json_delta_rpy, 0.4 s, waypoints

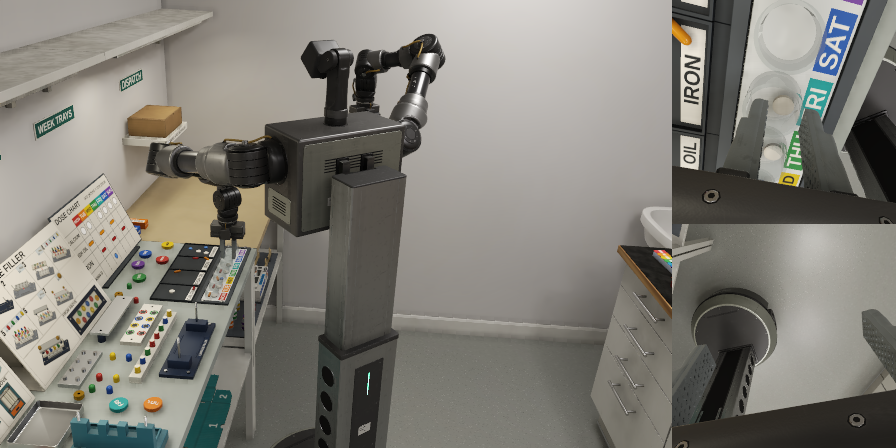R 484 -446 1287, 0 0 -100, 0 -100 0, 110. L 454 134 948, 0 0 -100, -62 -78 0, 25. Base. Camera -1284 973 1932, 73 -55 -41, -58 -81 5

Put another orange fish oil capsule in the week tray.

{"right": {"position": {"x": -0.1, "y": 0.0, "z": 0.0}}, "left": {"position": {"x": 0.4, "y": 2.7, "z": 3.9}, "rotation": {"roll": 0.0, "pitch": 0.0, "yaw": -0.1}, "grip": 0.17}, "base": {"forward": 0.3, "left": 0.0, "turn_left": 0.0}}
